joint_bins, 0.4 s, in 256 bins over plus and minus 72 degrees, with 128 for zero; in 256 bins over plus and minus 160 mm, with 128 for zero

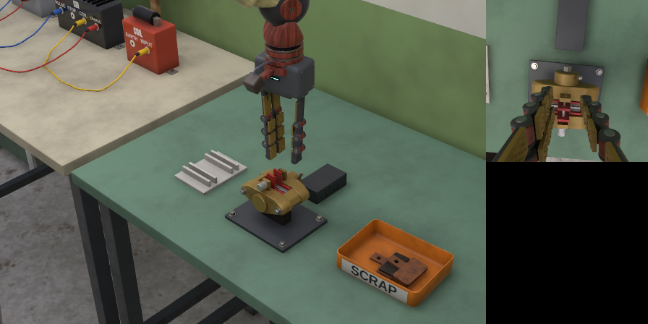R joints 8 34 22 67 0 57 -37, 732 -103 997, 0 0 -100, 48 -88 0, 32. Torso joints 264. Camera 230 -1146 1752, 31 77 -56, 92 -40 -4

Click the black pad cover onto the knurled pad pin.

123 150 117 103 128 141 144 139 128
